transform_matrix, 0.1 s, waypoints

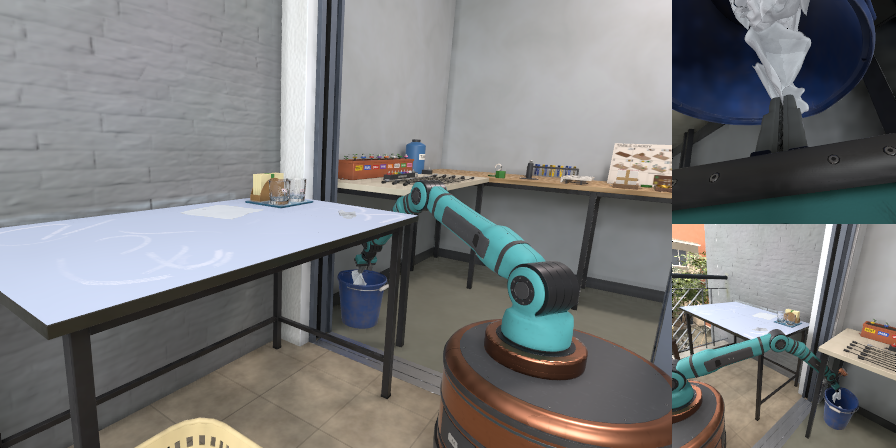R 965 -713 317, 45 -36 -82, 62 79 0, 2. Base. Camera 30 1199 1015, 49 -85 -20, -86 -51 4
matrix: -0.646 0.618 0.449 0.965 0.504 0.787 -0.357 -0.713 -0.574 -0.005 -0.819 0.317; gripper: 0.002
base: 0.000 0.000 0.000

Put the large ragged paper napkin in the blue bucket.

matrix: -0.645 0.614 0.455 0.979 0.497 0.789 -0.361 -0.724 -0.581 -0.007 -0.814 0.284; gripper: 0.000
